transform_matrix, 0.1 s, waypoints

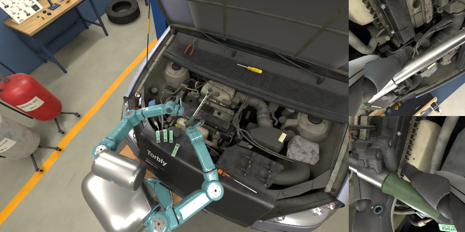R 607 77 1035, 25 96 -9, 19 -14 -97, 0, tips 68 94 78, 22 50 79, 5 46 74. L 700 -15 1079, 43 -82 37, -21 31 93, 0, tips 66 -95 79, 22 -50 77, 5 -48 72. Base. Camera 247 -279 2006, 30 37 -88, 70 -71 -7
right matrix: 0.948 0.192 0.253 0.607 -0.228 -0.143 0.963 0.077 0.221 -0.971 -0.092 1.035; gripper: 0.000; thumb: 0.068 0.094 0.078; index: 0.022 0.050 0.079; middle: 0.005 0.046 0.074
left matrix: 0.878 -0.211 0.430 0.700 0.478 0.309 -0.822 -0.015 0.041 0.927 0.372 1.079; gripper: 0.000; thumb: 0.066 -0.095 0.079; index: 0.022 -0.050 0.077; middle: 0.005 -0.048 0.072
base: 0.000 0.000 0.000

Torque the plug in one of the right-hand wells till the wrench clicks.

right matrix: 0.943 0.166 0.288 0.609 -0.266 -0.142 0.953 0.086 0.199 -0.976 -0.090 1.035; thumb: 0.065 0.095 0.080; index: 0.022 0.048 0.073; middle: 0.005 0.045 0.067
left matrix: 0.899 -0.184 0.397 0.698 0.436 0.298 -0.849 -0.005 0.037 0.937 0.348 1.079; thumb: 0.064 -0.095 0.080; index: 0.022 -0.048 0.072; middle: 0.005 -0.048 0.066
